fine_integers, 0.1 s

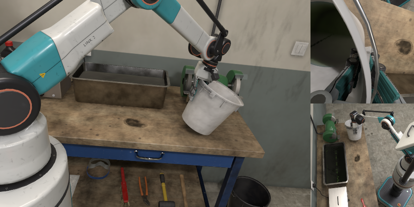R 775 -12 181, -17 16 -97, -69 69 24, 6. Camera -55 -505 632, 66 58 -48, 69 -71 11
77513,-1163,18091,11580,-27983,-3327,646

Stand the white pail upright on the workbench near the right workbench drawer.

76174,154,16293,11919,-28644,-1248,0
